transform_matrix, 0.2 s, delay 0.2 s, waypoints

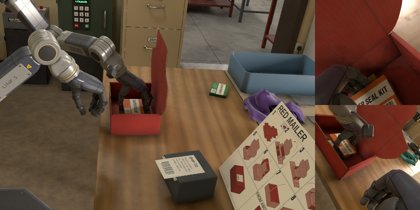R 411 -219 152, 0 0 -100, 91 42 0, 10, tips 15 34 125, 21 60 126, 4 59 125, -12 60 122, -27 63 109. L 564 -10 43, 0 0 -100, -100 -1 0, 69, tips 15 -3 124, 21 -87 125, 4 -87 125, -13 -88 122, -27 -85 109. Base. Camera 447 -1111 675, 16 86 -49, 99 -13 9
right matrix: -0.422 0.907 0.003 0.411 0.907 0.422 0.000 -0.219 -0.001 0.003 -1.000 0.152; gripper: 0.010; thumb: 0.015 0.034 0.125; index: 0.021 0.060 0.126; middle: 0.004 0.059 0.125; ring: -0.012 0.060 0.122; little: -0.027 0.063 0.109
left matrix: 0.014 -1.000 0.003 0.564 -1.000 -0.014 0.000 -0.010 0.000 -0.003 -1.000 0.043; gripper: 0.069; thumb: 0.015 -0.003 0.124; index: 0.021 -0.087 0.125; middle: 0.004 -0.087 0.125; ring: -0.013 -0.088 0.122; little: -0.027 -0.085 0.109
base: 0.000 0.000 0.000

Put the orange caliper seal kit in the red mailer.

right matrix: -0.419 0.908 0.001 0.411 0.908 0.419 0.002 -0.220 0.002 0.002 -1.000 0.152; gripper: 0.011; thumb: 0.016 0.034 0.124; ring: -0.012 0.061 0.122; little: -0.027 0.062 0.109
left matrix: 0.015 -1.000 -0.002 0.561 -1.000 -0.015 0.001 -0.010 -0.001 0.002 -1.000 0.072; gripper: 0.090; thumb: 0.015 0.006 0.124; index: 0.021 -0.099 0.125; middle: 0.004 -0.099 0.125; ring: -0.013 -0.099 0.122; little: -0.027 -0.097 0.106
